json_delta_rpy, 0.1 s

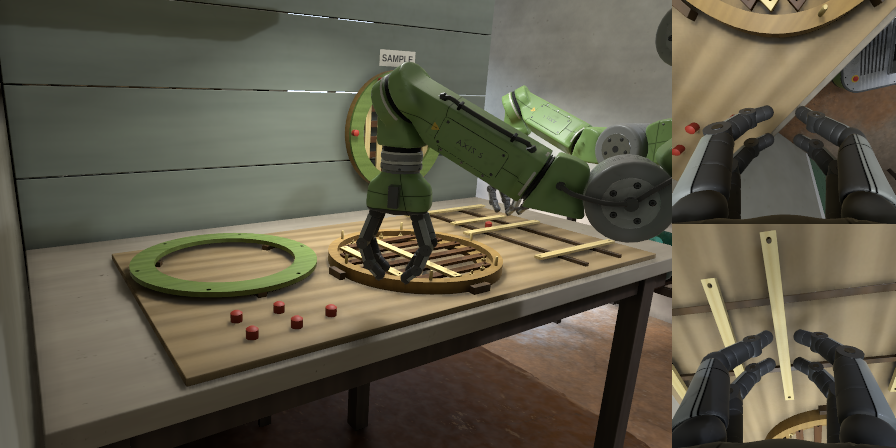R 276 -546 73, 0 1 -100, -51 86 0, 22, tips 18 -19 146, 18 19 146, -18 19 146, -18 -19 146. L 587 4 91, 0 0 -100, -97 25 0, 24, tips 18 20 147, 18 -20 146, -18 -19 146, -18 20 146. Base. Camera 636 739 350, 6 -97 -25, -100 -7 3

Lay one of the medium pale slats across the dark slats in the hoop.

{"right": {"position": {"x": -1.9, "y": -1.8, "z": -4.8}, "rotation": {"roll": -0.1, "pitch": 0.1, "yaw": 1.5}, "grip": 0.18}}
